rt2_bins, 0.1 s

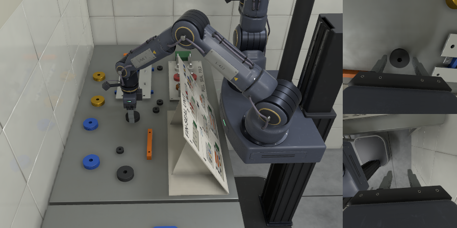R 30 -444 1043, 0 0 -100, -1 -100 0, 43. L 528 -47 884, 0 0 -100, 0 -100 0, 71. Base. Camera 405 976 1759, -2 -76 -65, -100 3 0

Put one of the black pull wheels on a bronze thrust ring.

0 128 128 128 128 128 128 155 128 128 127 128 128 128 90 128 128 128
